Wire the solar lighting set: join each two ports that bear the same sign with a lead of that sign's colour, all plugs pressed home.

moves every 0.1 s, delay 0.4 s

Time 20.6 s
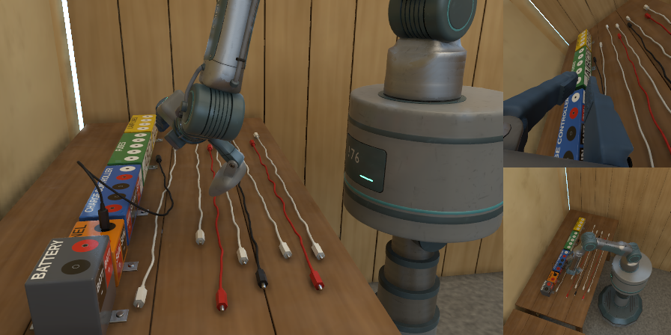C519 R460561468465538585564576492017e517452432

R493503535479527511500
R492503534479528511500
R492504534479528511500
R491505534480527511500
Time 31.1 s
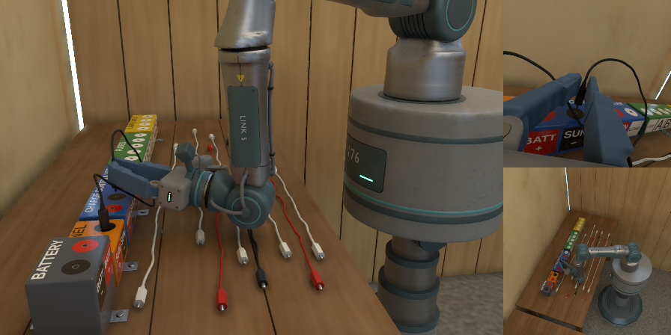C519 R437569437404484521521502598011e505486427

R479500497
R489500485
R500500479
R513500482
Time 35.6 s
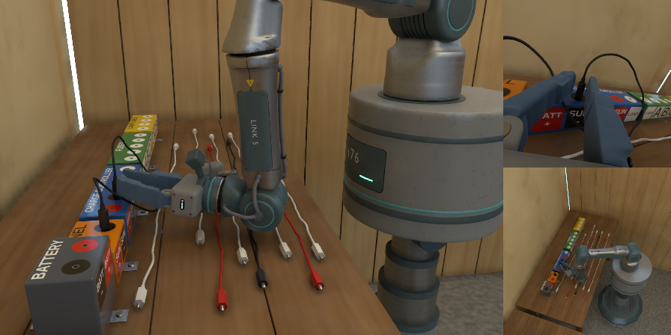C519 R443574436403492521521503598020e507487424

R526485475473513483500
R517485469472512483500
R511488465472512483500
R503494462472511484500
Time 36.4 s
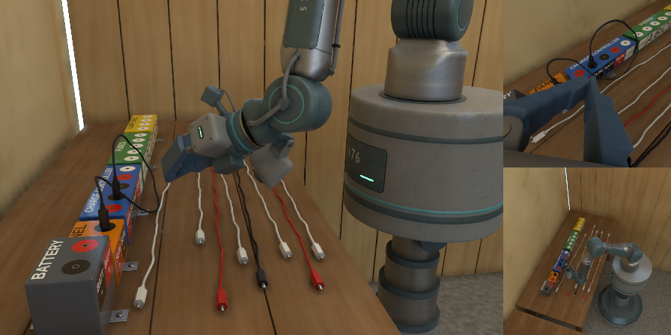C519 R464565419422554533559542569000e535444420

R490530471471510485500
R491534477473509486500
R491536483477508488500
R492537491485505492500
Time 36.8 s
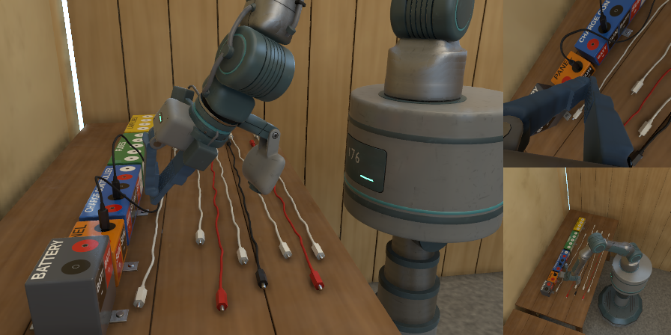C519 R461570403442579519578548540000e535439426

R493537497
R495531500
R497523501
R499516501
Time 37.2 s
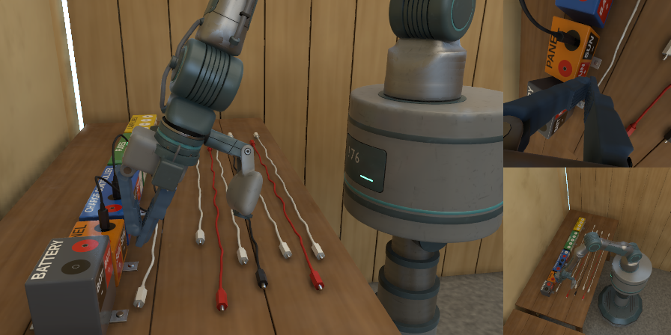C519 R457583394459591497590541514000e525444429

R501514502
hold
hold
hold
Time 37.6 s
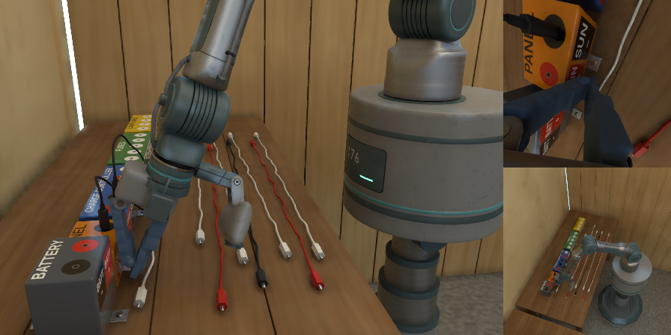C519 R455595393460592495591540512000e519454427

R513503503
R524502505
R532502506
R531502506
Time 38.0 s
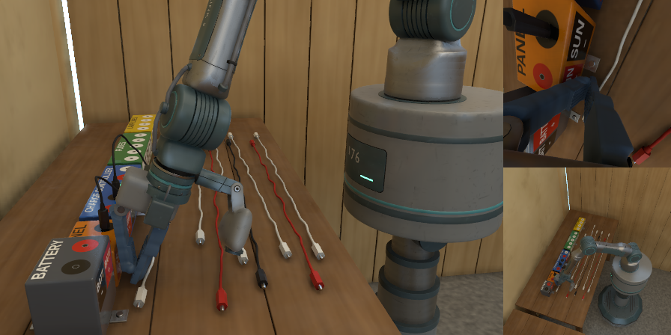C519 R455596393460591494591541512000e518456426

R530502506
R530502506
R531502506
R529501506500500500517
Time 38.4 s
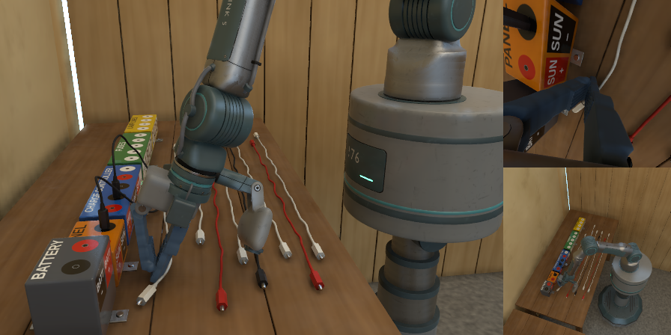C519 R463596394460591494590541512000e521453425

R520494505
R509487503
R502484502501502498500
R502486503502504497500
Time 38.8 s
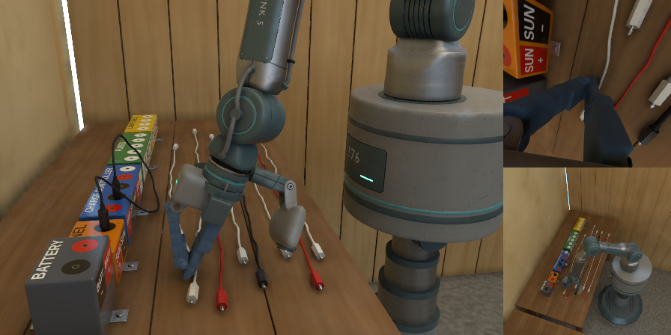C519 R475596395459591494590541512000e526450423

R503487501503505497500
R503486500504505497500
R502486498504505495500
R501487497504506494500
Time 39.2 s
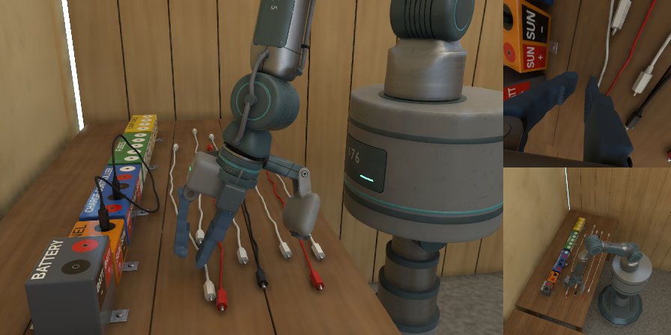C519 R479591396460592496591540511017e529445424

R499488493504506492500
R499489490504506490500
R497492486504506484500
R496496482504507479500
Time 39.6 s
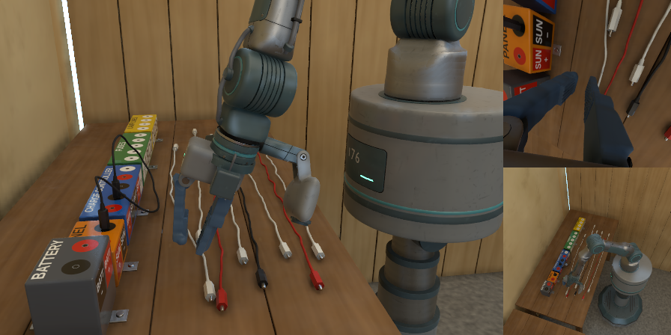C519 R479585395466594503594534506017e532441425

R495501477503507472500
R495504475501507468500
R496505477499506471500
R497505483499504478500
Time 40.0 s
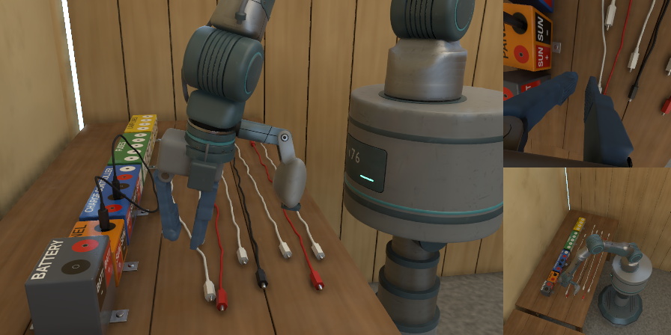C519 R478581390483598512598517499017e531442424

R499503492499502488500
hold
hold
hold
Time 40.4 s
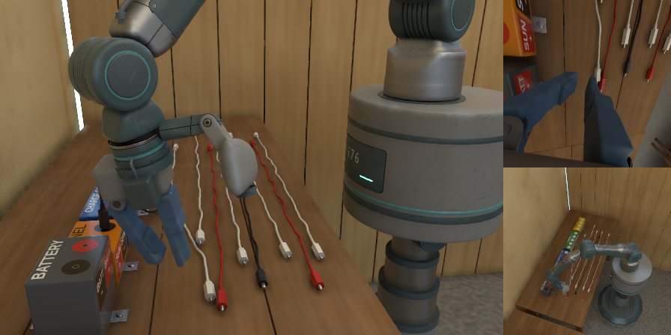C519 R475582380524596514597477490017e519461421

hold
hold
hold
R500501502
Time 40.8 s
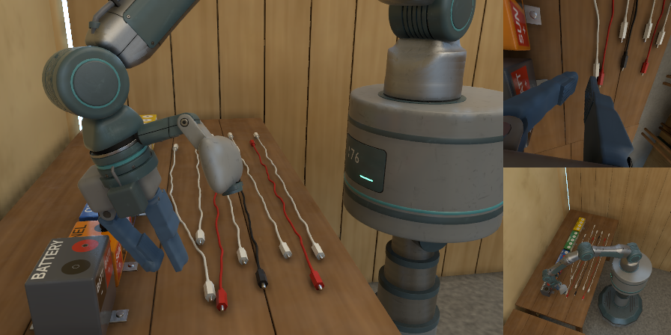C519 R475582379530594513595471489017e516468421

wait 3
R508505507500493500500
R516511514500485500500
R521514517500482500500
R520514517500482500500
R518518516500486500500
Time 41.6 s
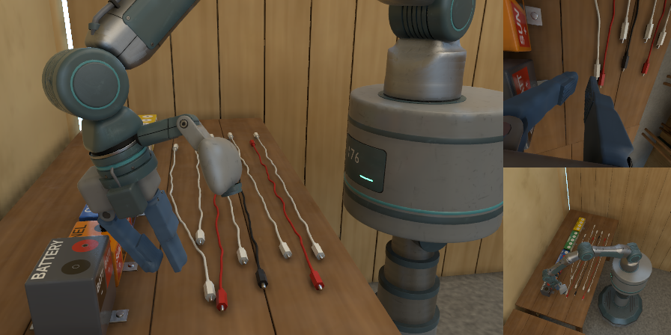C519 R475583379530594513595471489017e516468421

R516522515500491500500
R510519509
R503513504
R498507501
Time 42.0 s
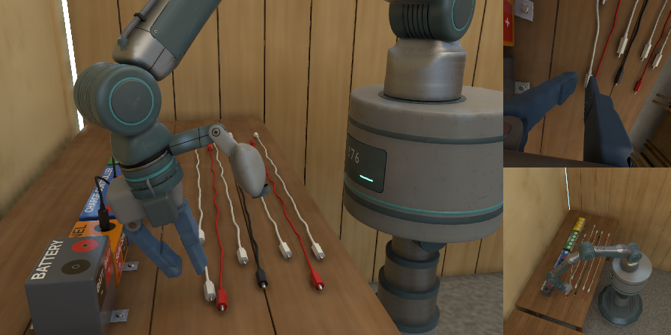C519 R482587385527594519595471511017e518465420

R497504500
R497506500
R498510501500500500483
R499509501
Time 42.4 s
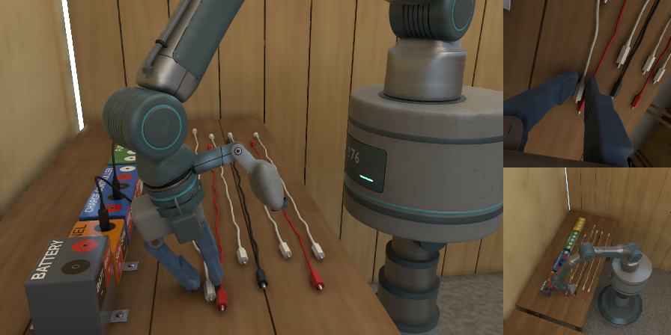C519 R486595388525594521594471519017e519466419

R499507501
hold
hold
hold
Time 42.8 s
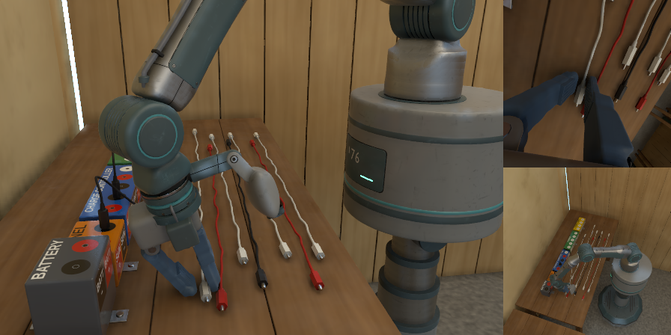C519 R485597388526594521594470518017e518468419

hold
R499499501
R499489502501500502500
R499473506504497505500
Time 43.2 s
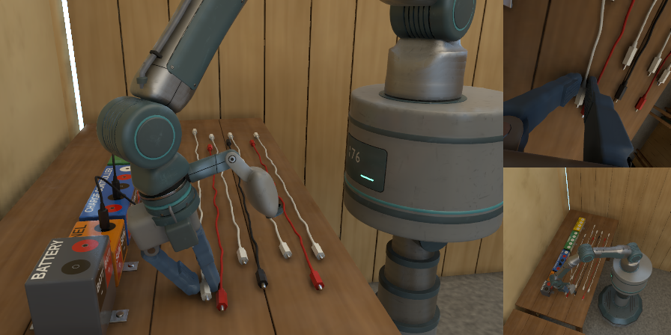C519 R485597388526594521593470519011e517469418

R498459513508493509500
R495451523512491513500
R491449534516489515500
R487450543518488517500
R484453549519487517500
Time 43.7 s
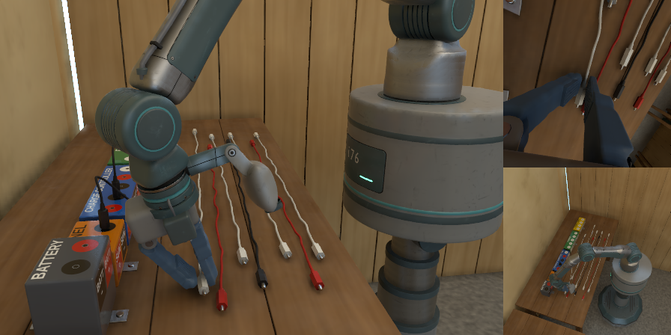C519 R484592389523594524594472519011e519465419

R481457553519487517500
R478461555519488518500
R476465556519488518500
R474468557519487518500
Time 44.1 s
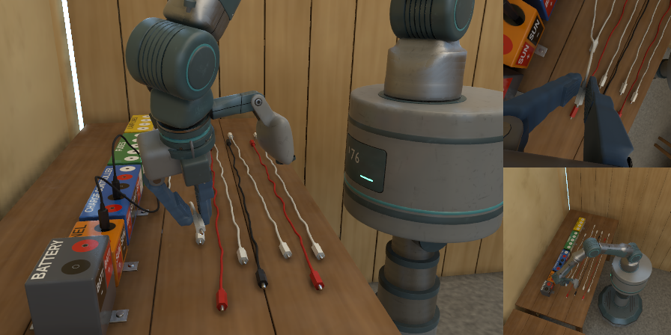C519 R480572401499590543595487530011e529448422

R472472558519487517500
R470475558518488518500
R467479558518488518500
R465483557518487517500
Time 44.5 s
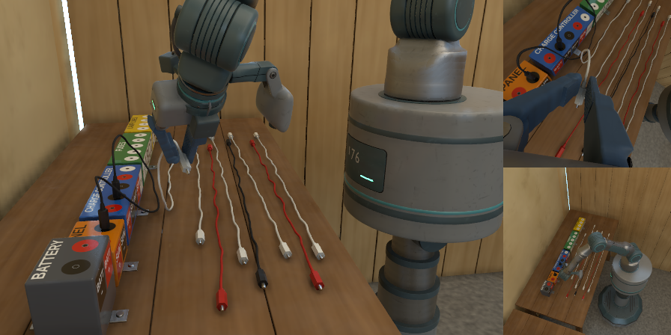C519 R471556422469574560589501545011e535437427

R463490556518487517500
R462497555517487517500
R461509551517487517500
R462521545517487516500
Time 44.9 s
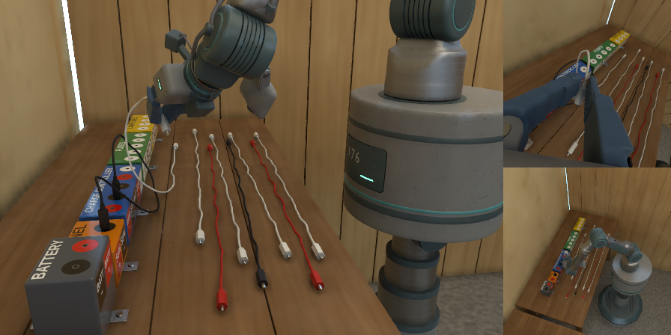C519 R459545445443548567579508561011e533434433

R468537533516487516500
R477548522515486516500
R488548511512488513500
R496539505508491509500
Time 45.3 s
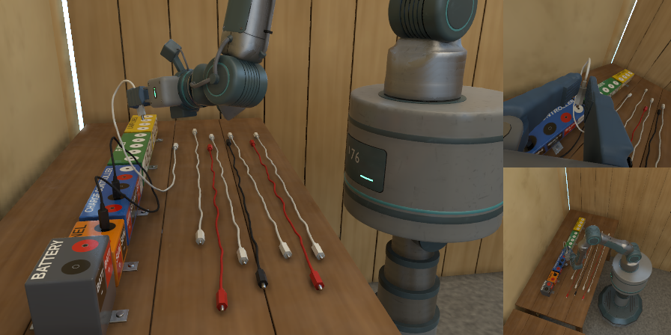C519 R443544466423517562564508577011e518443440

R500522502504495505500
hold
hold
hold
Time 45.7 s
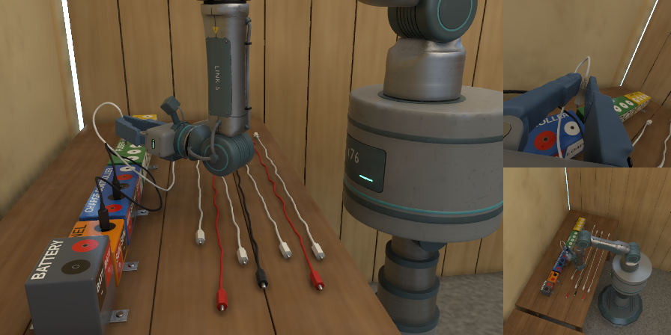C519 R432560475413489548548503588011e498474447

R501501500
hold
hold
R501501499
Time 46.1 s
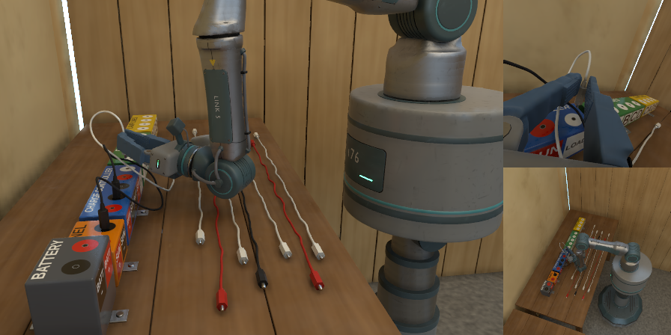C519 R432565475411484543543502590011e495482449

hold
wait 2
R502505500501500500500
R502510499502500499500
R501512499
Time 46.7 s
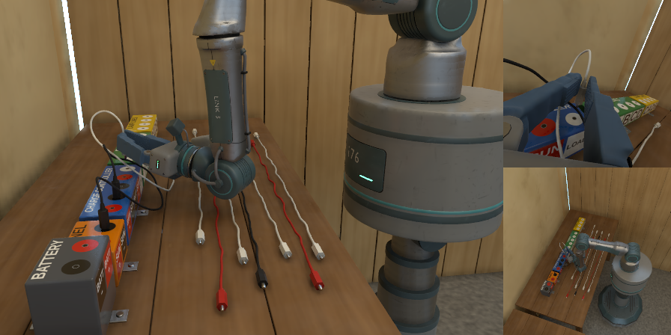C519 R432566475411484543544502590011e495483448

R502510500
R510507502
R515505504
R506503509
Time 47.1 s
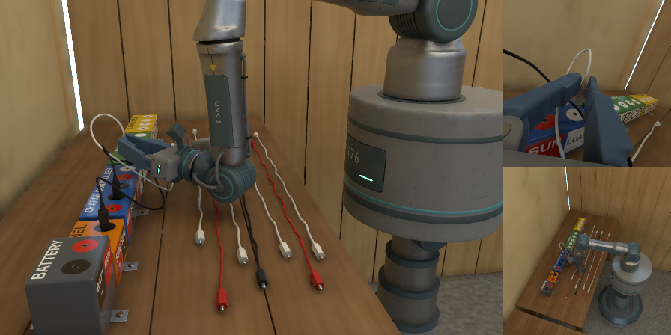C519 R432568475411484543544500590011e495485448

R492502513
R482501507
R480500496
R488500484
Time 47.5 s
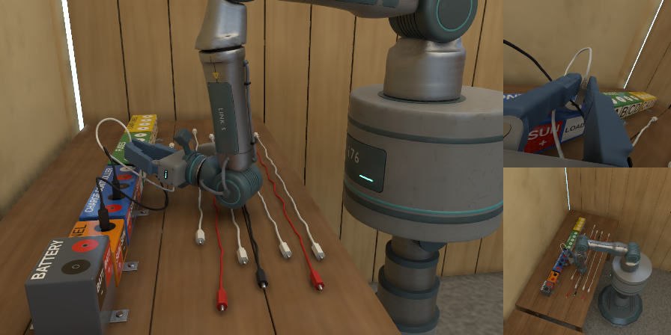C519 R436571476411484543543500590011e494487447

R500500478
R513500482
R521500492
R520500504
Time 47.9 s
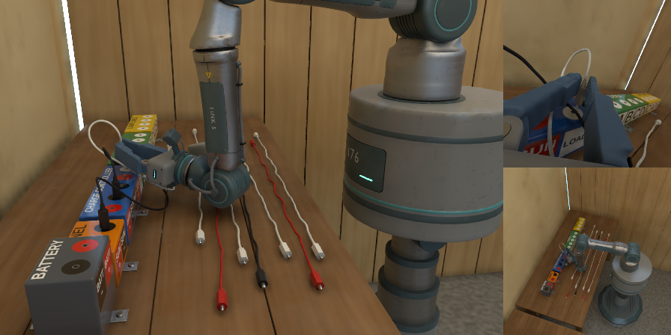C519 R429571477411484543544500590011e493488451

R514500511
R500499512
R488498507
R488499503
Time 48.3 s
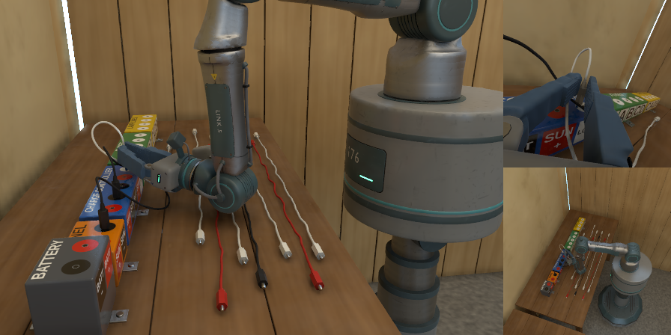C519 R434571471411484543543500590011e495488444

hold
R501502500
R501504500
R501506500
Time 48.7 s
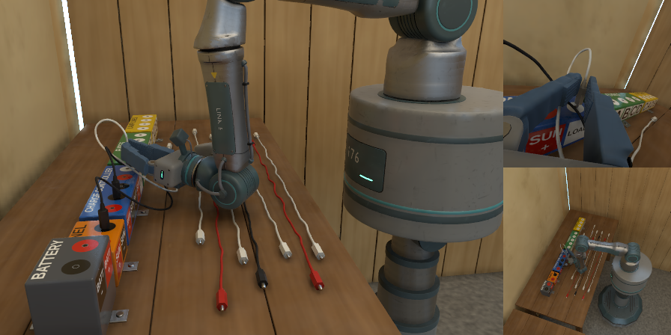C519 R433570475411484543544500590011e494487447

R501508500
R502510501
R502513501499500499500
R502514500499500498500
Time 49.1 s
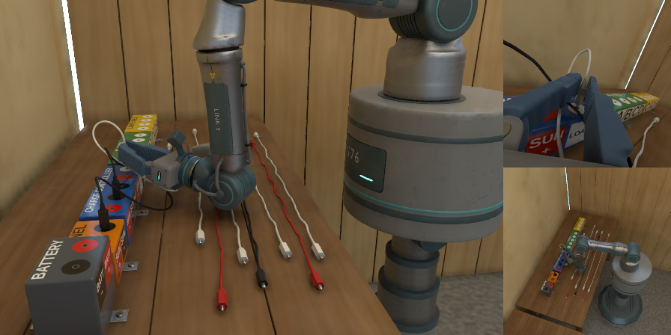C519 R432571475411484543544500590011e494488448

R502515500499500497500
R502513500
hold
hold
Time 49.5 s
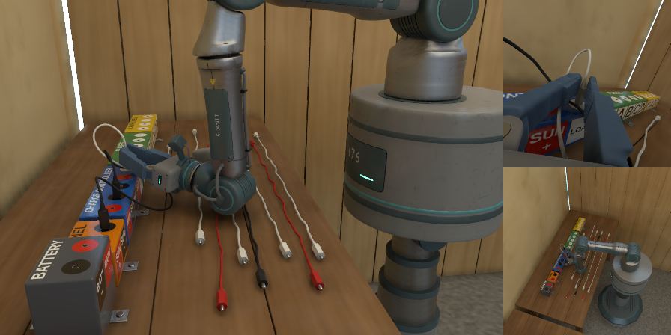C519 R433573475411483543544501590011e494491448

R501508500500500497500
R501505500500500498510
R501504500500500498509
hold
R500502499500499499500
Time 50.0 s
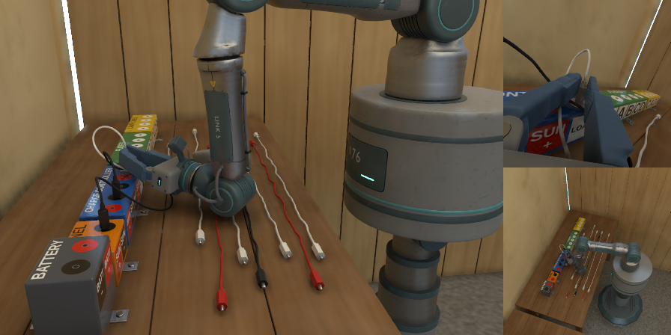C519 R433574475412483544544502590011e494492447

hold
R501500499
hold
hold
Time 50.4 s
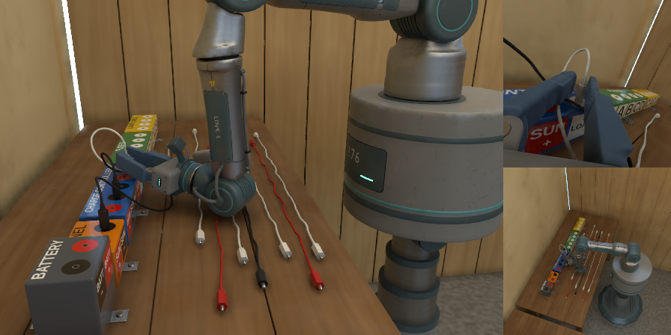C519 R432575475412485544545501590020e494491447

R512498494498500497500
R523497490496501493497
R532495489492508493500
R535494494489517496500
R535490503485525501500
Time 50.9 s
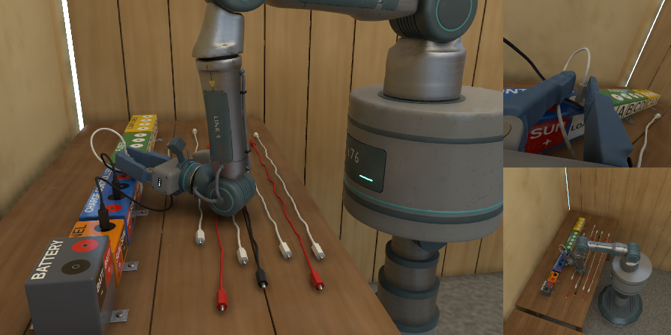C519 R433575475411485544544501590020e494491447

R534487513482528504500
R529486522480529508500
R523486528480529511500
R516488533481529514500
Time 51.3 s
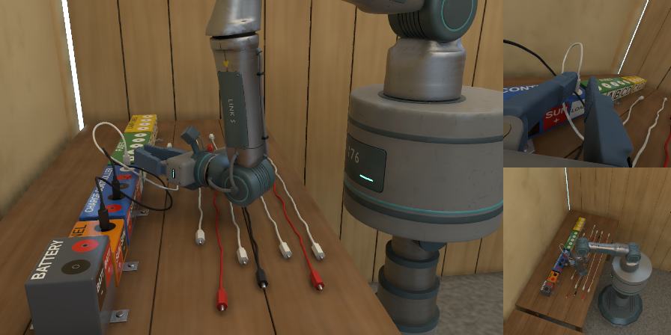C519 R445572472418498557557507582017e500481437

R511490535482529515500
R508492534482528515500
R506493533482527515500
R505494533483527515500
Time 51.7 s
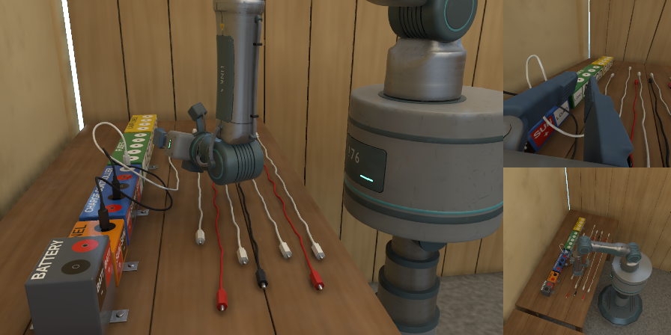C519 R456566481446509584581534549017e506470434

R503496533483527515500
R502497533483527516500
R502498532483527516500
R501499531483527516500
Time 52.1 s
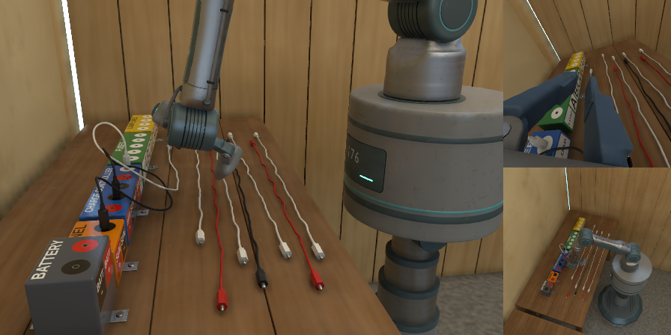C519 R458563494478524595581558504017e504461444

R500500530484526516500
R499501530484526516500
R499502530484526516500
R497503530484527516500
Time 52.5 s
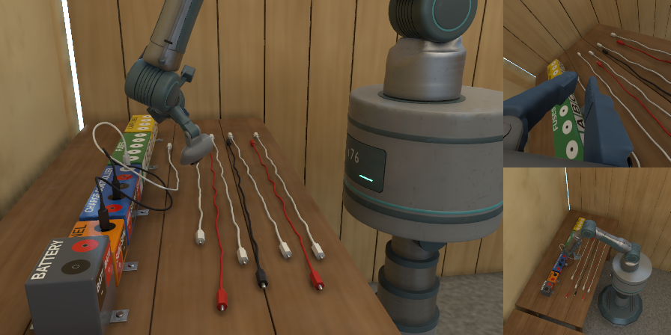C519 R459561507507545589559570460017e503453459

R497504529484527516500
R496504529484527517500
R496504528485526517500
R496506528485526516500
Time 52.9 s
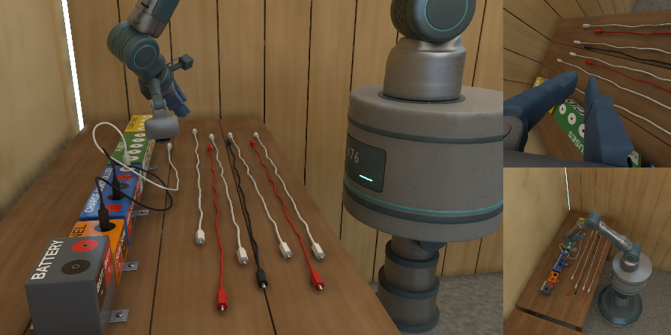C519 R458562520525567570522566429017e504447476

R495507527485527516500
R494508528485527517500
R494509528486527517500
R494510528486527517500
